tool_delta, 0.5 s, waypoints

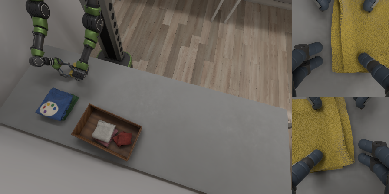R -636 1016 588, 50 85 -19, -28 -5 -96, 52, tips 0 -35 146, 12 34 147, -12 34 147. L -548 1017 559, -52 85 10, 28 6 96, 52, tips 0 36 146, 12 -34 147, -12 -34 147. Base. Camera 1835, 1 94 34, 100 -1 0

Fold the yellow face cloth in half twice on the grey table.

R514503478500500500501t500500500i500500500m500500500 L515498476500500500501t500500500i500500500m500499500 B500500500
